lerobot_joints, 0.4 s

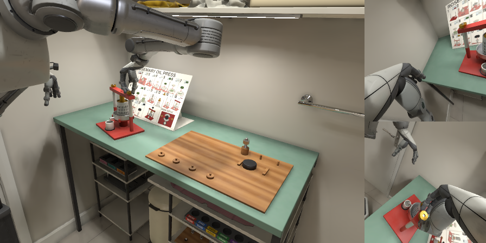R joints 64 51 -74 117 77 -47 -5, 556 -48 1069, 0 -1 -100, 14 99 -1, 23, tips 15 32 133, 26 70 135, 7 71 134, -11 45 63. L joints -6 13 -36 144 -30 -114 55, 371 236 1032, 0 0 -100, -82 -57 0, 104, tips 9 10 133, 25 -112 135, 6 -113 135, -11 -113 131. Torso joints 904. Base. Camera -316 -718 1370, 84 38 -38, 43 -90 3
{"right_j1.pos": 63.8, "right_j2.pos": 50.7, "right_j3.pos": -73.7, "right_j4.pos": 116.7, "right_j5.pos": 77.0, "right_j6.pos": -47.3, "right_j7.pos": -4.5, "right_grip.pos": 22, "right_thumb_x.pos": 15.5, "right_thumb_y.pos": 31.5, "right_thumb_z.pos": 133.4, "right_index_x.pos": 25.7, "right_index_y.pos": 70.4, "right_index_z.pos": 134.9, "right_middle_x.pos": 6.6, "right_middle_y.pos": 70.7, "right_middle_z.pos": 134.4, "right_ring_x.pos": -10.7, "right_ring_y.pos": 44.8, "right_ring_z.pos": 62.9, "left_j1.pos": -6.4, "left_j2.pos": 13.5, "left_j3.pos": -35.9, "left_j4.pos": 143.8, "left_j5.pos": -30.4, "left_j6.pos": -114.3, "left_j7.pos": 54.7, "left_grip.pos": 100, "left_thumb_x.pos": 8.8, "left_thumb_y.pos": 10.0, "left_thumb_z.pos": 133.1, "left_index_x.pos": 24.9, "left_index_y.pos": -112.4, "left_index_z.pos": 134.9, "left_middle_x.pos": 6.5, "left_middle_y.pos": -112.6, "left_middle_z.pos": 135.3, "left_ring_x.pos": -11.3, "left_ring_y.pos": -113.2, "left_ring_z.pos": 131.3, "t1.pos": 903.9, "forward.pos": 0.0, "left.pos": 0.0, "turn_left.pos": 0.0}

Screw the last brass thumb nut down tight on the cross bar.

{"right_j1.pos": 69.3, "right_j2.pos": 42.2, "right_j3.pos": -70.1, "right_j4.pos": 98.2, "right_j5.pos": 111.8, "right_j6.pos": -68.0, "right_j7.pos": -63.2, "right_grip.pos": 22, "right_thumb_x.pos": 15.6, "right_thumb_y.pos": 32.1, "right_thumb_z.pos": 134.3, "right_index_x.pos": 25.9, "right_index_y.pos": 72.0, "right_index_z.pos": 135.1, "right_middle_x.pos": 6.5, "right_middle_y.pos": 72.5, "right_middle_z.pos": 135.0, "right_ring_x.pos": -10.7, "right_ring_y.pos": 43.8, "right_ring_z.pos": 71.9, "left_j1.pos": -6.6, "left_j2.pos": 13.5, "left_j3.pos": -36.0, "left_j4.pos": 143.7, "left_j5.pos": -30.5, "left_j6.pos": -114.2, "left_j7.pos": 54.7, "left_grip.pos": 100, "left_thumb_x.pos": 8.8, "left_thumb_y.pos": 10.0, "left_thumb_z.pos": 133.1, "left_index_x.pos": 24.9, "left_index_y.pos": -112.4, "left_index_z.pos": 134.9, "left_middle_x.pos": 6.5, "left_middle_y.pos": -112.6, "left_middle_z.pos": 135.3, "left_ring_x.pos": -11.3, "left_ring_y.pos": -113.2, "left_ring_z.pos": 131.3, "t1.pos": 904.6, "forward.pos": 0.0, "left.pos": 0.0, "turn_left.pos": 0.0}
